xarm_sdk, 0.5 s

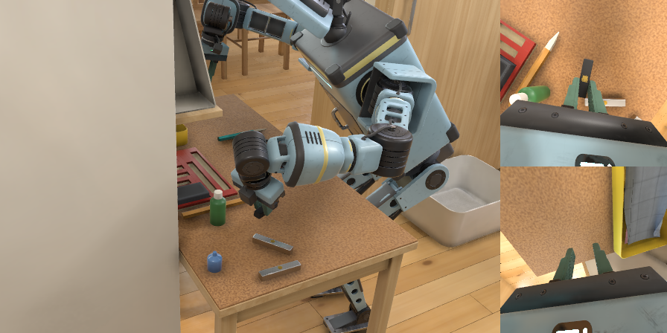R 517 -181 129, 21 -2 -98, 95 24 20, 35. L 504 476 70, -28 -36 -89, -58 80 -15, 17. Base. Camera 845 1503 796, -25 -83 -50, -96 26 4
right.set_servo_cartesian([517.0, -180.9, 128.9, 168.4, 4.2, 103.3])
right.set_gripper_position(267)
left.set_servo_cartesian([503.5, 475.6, 69.7, -170.6, -25.7, -148.6])
left.set_gripper_position(133)
base.move(0.0, 0.0, 0.0)

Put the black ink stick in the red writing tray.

right.set_servo_cartesian([517.1, -180.8, 129.0, 168.4, 4.2, 103.3])
left.set_servo_cartesian([485.2, 469.2, 82.6, -172.9, -24.8, -131.3])
left.set_gripper_position(100)
base.move(0.0, 0.2, 0.0)
